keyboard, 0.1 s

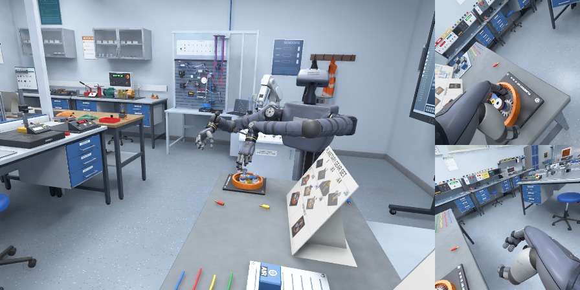R -47 414 1383, 26 64 -72, -94 0 -33, 35, tips 15 22 124, 24 71 125, 6 72 125, -10 40 66, -21 39 60. L 151 491 1293, 0 100 0, 45 0 89, 60, tips 15 -11 124, 24 -83 125, 7 -88 126, -10 -40 66, -21 -39 59. Base. Camera 562, 1 28 96, 100 -3 0

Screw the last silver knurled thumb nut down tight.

L> d7 x4 middle 0 1 0 B 0 0 -0.1
